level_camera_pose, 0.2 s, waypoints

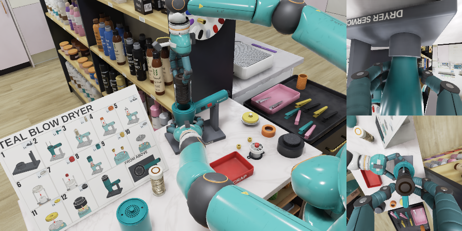R -8 465 817, -2 100 0, -36 -1 93, 31, tips 0 -24 144, 12 24 146, -12 24 146. L -11 651 814, -9 34 93, -100 0 -9, 50, tips 0 33 145, 12 -32 146, -12 -36 147. Base. Camera 735, -5 60 80, 100 8 0
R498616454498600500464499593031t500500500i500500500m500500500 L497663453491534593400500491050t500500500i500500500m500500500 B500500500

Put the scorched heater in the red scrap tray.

R498615454498600500464499593016t500539477i500467485m500468485 L497663453491534594400499491036t500488498i500509499m500511499
